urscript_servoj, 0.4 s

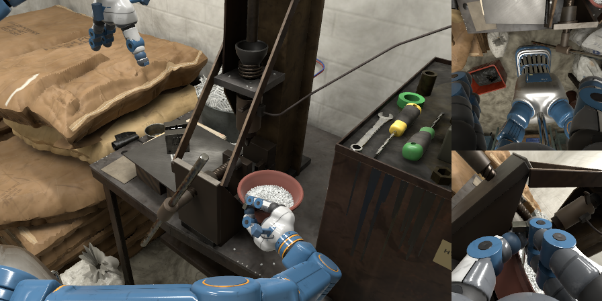R joints 53 65 36 72 41 76 -89, 559 -243 173, 28 96 7, 58 -23 78, 0, tips 0 -11 115, 16 8 120, -15 7 119. L joints -34 34 -12 43 -13 112 110, 472 68 501, 0 0 -100, 0 -100 0, 115, tips 0 72 116, 15 -71 117, -15 -71 117. Torso joints 111. Camera 1 -637 821, 61 53 -58, 66 -75 0
servoj([0.9208, 1.1300, 0.6335, 1.2544, 0.7121, 1.3311, -1.5585]) # right
rq_move(255) # right
set_thumb([0.000, -0.011, 0.115]) # right
set_index([0.016, 0.008, 0.120]) # right
set_middle([-0.015, 0.007, 0.119]) # right
servoj([-0.5961, 0.5940, -0.2036, 0.7478, -0.2209, 1.9464, 1.9219]) # left
rq_move(0) # left
set_thumb([0.000, 0.072, 0.116]) # left
set_index([0.015, -0.071, 0.117]) # left
set_middle([-0.015, -0.071, 0.117]) # left
set_torso([0.111])

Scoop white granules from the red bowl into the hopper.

servoj([0.9652, 1.1976, 0.6963, 1.2570, 0.7162, 1.3367, -1.7626]) # right
set_thumb([0.000, 0.002, 0.107]) # right
set_index([0.016, -0.005, 0.113]) # right
set_middle([-0.016, -0.011, 0.108]) # right
